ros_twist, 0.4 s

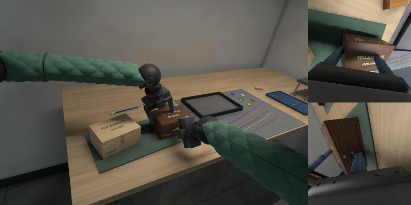R 741 -562 42, 63 44 -64, -52 -38 -77, 0. L 797 -492 79, 22 -31 -93, 53 -76 38, 92. Camera 138 -518 520, 86 9 -50, 15 -98 9

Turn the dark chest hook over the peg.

right_twist: {linear: {x: -0.010, y: 0.013, z: 0.043}, angular: {x: 0.00, y: 0.00, z: 0.00}}
right_gripper: {position: 0.000}
left_twist: {linear: {x: 0.000, y: 0.000, z: 0.000}, angular: {x: 0.00, y: 0.00, z: 0.00}}
left_gripper: {position: 0.090}
